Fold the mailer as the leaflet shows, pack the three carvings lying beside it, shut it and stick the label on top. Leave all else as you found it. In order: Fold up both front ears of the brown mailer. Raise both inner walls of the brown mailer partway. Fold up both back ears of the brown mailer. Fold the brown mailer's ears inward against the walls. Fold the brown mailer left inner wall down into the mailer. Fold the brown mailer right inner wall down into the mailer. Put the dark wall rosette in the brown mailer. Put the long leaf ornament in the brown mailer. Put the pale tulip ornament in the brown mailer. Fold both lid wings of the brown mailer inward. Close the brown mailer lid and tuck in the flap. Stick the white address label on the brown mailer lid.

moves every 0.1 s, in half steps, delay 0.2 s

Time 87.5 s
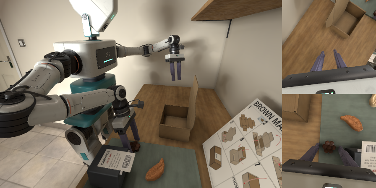C524 R495617367523597493472500404084e432538315 L565574475509596472411495454040e515533550

hold
hold
hold
hold
hold
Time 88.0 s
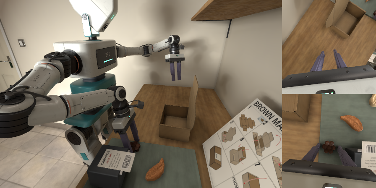C524 R495617367523597493472500404065e432538315 L565573475509596472411495454040e515533550

R500500500500500500478
hold
hold
hold
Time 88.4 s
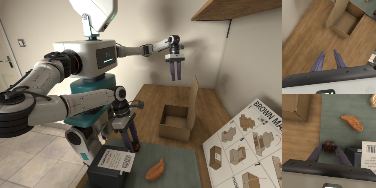C524 R495617367523597493472500404057e432538315 L565573475509596472411495454040e515533550

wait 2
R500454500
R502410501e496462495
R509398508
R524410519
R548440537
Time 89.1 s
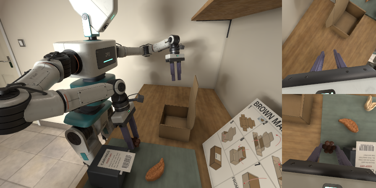C524 R495607367524597493472500404057e431534315 L565573475509596472411495454040e515533550

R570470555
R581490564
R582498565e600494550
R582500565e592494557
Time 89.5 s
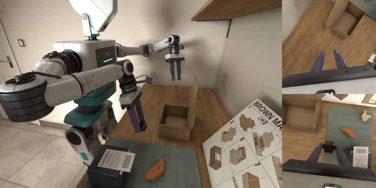C524 R505593375523597493472500404057e446530319 L564573475509596472411495454040e515533550

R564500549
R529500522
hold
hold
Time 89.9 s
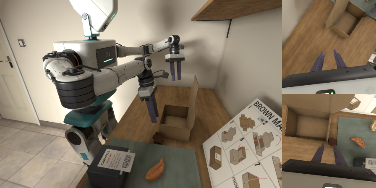C524 R522593388522597493472499404040e466529330 L565573475509596472411495454040e515532550

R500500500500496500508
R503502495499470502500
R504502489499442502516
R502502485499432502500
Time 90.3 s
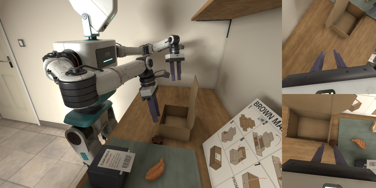C524 R522593389523597493473500404040e466529330 L565573475509596472411495454040e515533550

R501502487500430500521
R503502488500428500500
R502502485499428502508
R502504485499430502500
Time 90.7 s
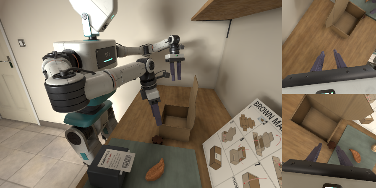C524 R523593386523597504520499402064e460530326 L565573475509596472411495454040e515533550

R501504487499430502508
R499502486499430502500
R500502484499428502508e500498500
R500502484500428500500e505498503
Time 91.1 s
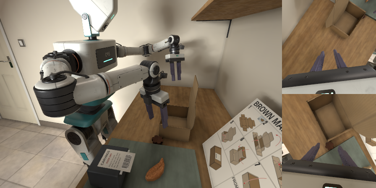C524 R523594383517598514568499426080e456531324 L565573475509596472411495454040e515533551

R499502486500434500500e507502504
R499502490500460500500e505500503
R500500496500486500500
hold
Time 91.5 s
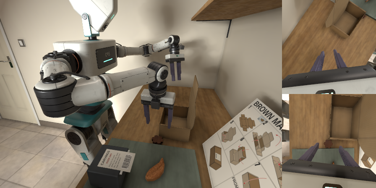C524 R523594379506598520595500470088e456531324 L565574475509596472411495454040e515533551

hold
R501520503
R499540506500500500496
R499556506
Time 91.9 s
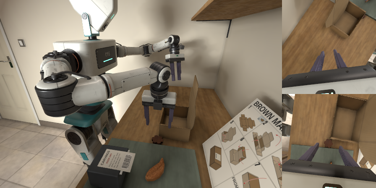C524 R523594379505598521597500476088e457531324 L565573475509596472411495454040e515532551

R499564506
R500568504
R501566503
R500560500
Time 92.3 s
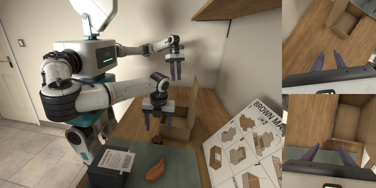C524 R523606380505598521597500476084e457536325 L565574475509596472411495454040e515532551

R500548500
R500526500
hold
R500500500
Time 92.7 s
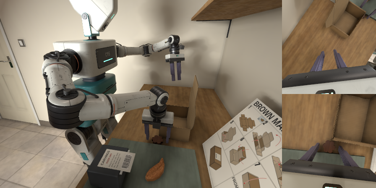C524 R523619380505598521597500476084e458541326 L565573475509596472411495454040e515532551

R500500500500500500475
hold
hold
hold
hold
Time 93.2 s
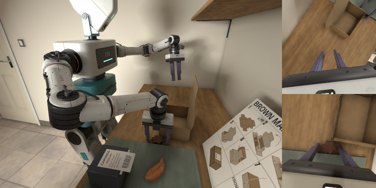C524 R523620380505598521597500476081e457542326 L565573475509596472411495454040e515532551

hold
R500500500500500500475
hold
hold
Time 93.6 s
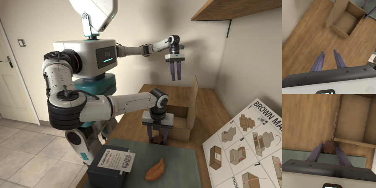C524 R523620380505598521597500476057e457542326 L565573475509596472411495454040e515532551

hold
R500466500
R500432500
R500418500
R499420502499502502500
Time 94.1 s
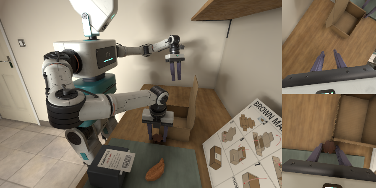C524 R523615380505598521597500476057e457541326 L565574475509596472411495454040e515532551

R504418505499508502500
R510424511500518500500e511464504
R516454521500534500500e513470505
R523486528500548500500e521488512 Le501506498
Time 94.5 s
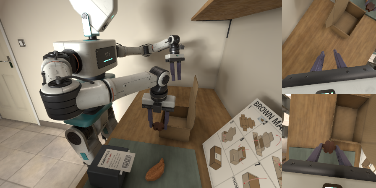C524 R524597381506598520596500472057e458534325 L565573475509596472411495454040e515532551

R528500531500556500500
R528498531500558500500
R526500531500558500500
R526500531501556498500
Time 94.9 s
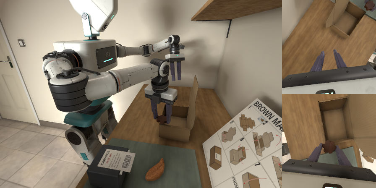C524 R529593387512598516579500439057e462530327 L565573475509596472411495454040e515533550

R527502530501556498500
R527500530500558500500
R527498530500558500500
R525500529500556500500
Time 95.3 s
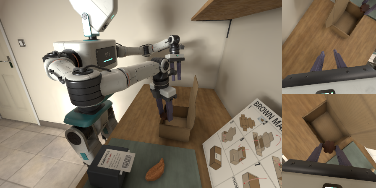C524 R535593394519598510546500411057e469529333 L565574475509596472411495454040e515533550

R525500529501556498500
R524500530501558498500
R524500530500558500500
R521500527500552500500e536490549
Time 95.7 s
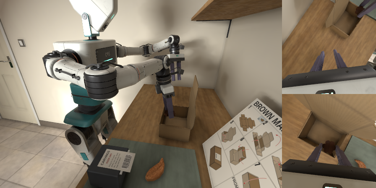C524 R540593400521598501505500400057e477529341 L565573475509596472411495454040e515533550

R513500517500532500500
hold
R500500500501502498500
hold
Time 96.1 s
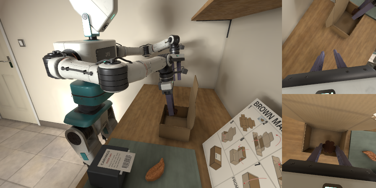C524 R544593405520598494474500404057e483527350 L565574475509596472411495454040e515533550

R500500500
R500506500
R500540500
R500578500
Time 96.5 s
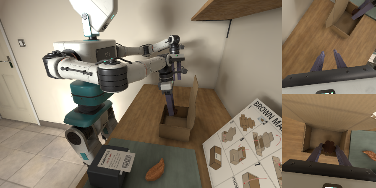C524 R544593405521598495473500404057e483528350 L565573475509596472411495454040e515533550

R499594502
R499590502500500500500
R497564501
R498536499
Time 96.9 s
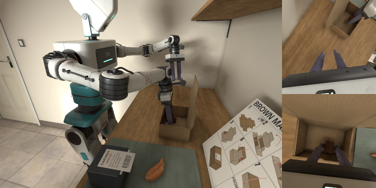C524 R544610405520598495473500404057e483535350 L565574475509596472411495454040e515533550

R501522498
R500520500500502500510
R499512502500500500509
hold
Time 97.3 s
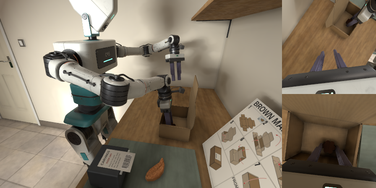C524 R544618405520598494473500404057e483540351 L565573475509596472411495454040e515533550

R501500498500500500500
hold
R500500500
hold
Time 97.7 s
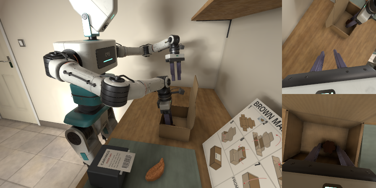C524 R544619405520598494473500404066e483541352 L565573475509596472411495454040e515533550

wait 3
R500466500
R500432500
R500420500
R500424500
R500424500
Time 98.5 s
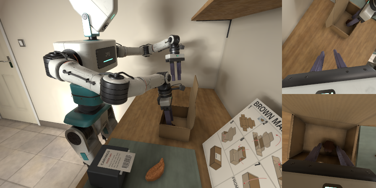C524 R544612405520598494473500404066e483537351 L565574475509596472411495454040e515533550

R497428494500498500503
R484456456500482500500
R469486414500464500506
R460502395500456500500e421500409
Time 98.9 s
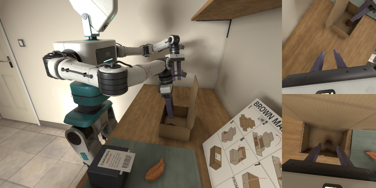C524 R544595405521598495474500404066e483529349 L565574475509596472411495454040e515533550

R460504395501456498503e413500416
R461502398501456498500e408498424
R460502395500456500503
R460502395500456500500
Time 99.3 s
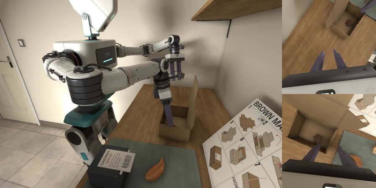C524 R536593384522597501504500400075e467529331 L565573475509596472411495454040e515533550

R459502397500456500500
R459502397500456500500
R460502395498456499505
R460502395498456499500
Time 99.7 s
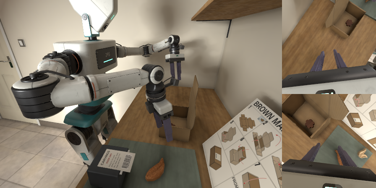C524 R527594361522597509536501407078e446529319 L564573475509596472411495454040e515533550

R462502403500458500500
R477502440500474500500
hold
R500500500
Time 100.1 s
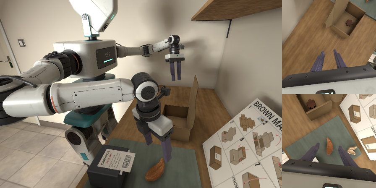C524 R518594339518597516564501423083e431530315 L564573475509596472411495454040e515533550

R501500503498500499500
hold
hold
R502526504500494500491
